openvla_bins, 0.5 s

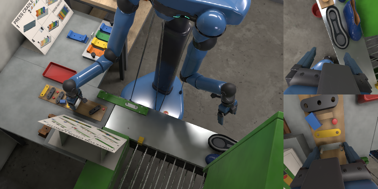R -408 49 1684, -3 43 90, 36 -84 41, 81. L 480 127 1507, 20 67 72, -79 54 -29, 94. Base. Camera 1589, 4 -43 -90

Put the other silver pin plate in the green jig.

128 128 128 127 127 129 161 128 128 128 128 128 128 255 128 128 128
